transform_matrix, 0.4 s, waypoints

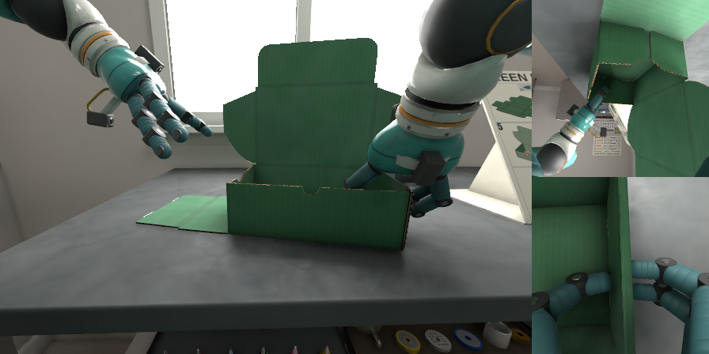R 503 -141 36, 54 -5 -84, -9 -100 0, 12, tips 0 -15 129, 12 14 129, -12 14 129. L 490 131 134, 13 -70 -70, 99 17 2, 126, tips 0 102 126, 12 -103 129, -12 -101 130. Base. Camera 190 9 154, 97 9 -23, 9 -100 0
right matrix: 0.836 -0.089 0.541 0.503 -0.072 -0.996 -0.051 -0.141 0.543 0.004 -0.840 0.036; gripper: 0.012; thumb: 0.000 -0.015 0.129; index: 0.012 0.014 0.129; middle: -0.012 0.014 0.129
left matrix: -0.108 0.985 0.133 0.490 0.691 0.171 -0.702 0.131 -0.714 0.016 -0.700 0.134; gripper: 0.126; thumb: 0.000 0.102 0.126; index: 0.012 -0.103 0.129; middle: -0.012 -0.101 0.130
base: 0.000 0.000 0.000

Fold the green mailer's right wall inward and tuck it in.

right matrix: 0.838 -0.089 0.539 0.503 -0.071 -0.996 -0.054 -0.142 0.541 0.007 -0.841 0.034; gripper: 0.000; thumb: 0.000 0.000 0.118; index: 0.012 0.003 0.124; middle: -0.012 0.004 0.126
left matrix: 0.024 0.997 0.072 0.470 0.867 0.015 -0.498 0.092 -0.498 0.074 -0.864 0.162; thumb: 0.000 0.102 0.125; middle: -0.012 -0.102 0.129
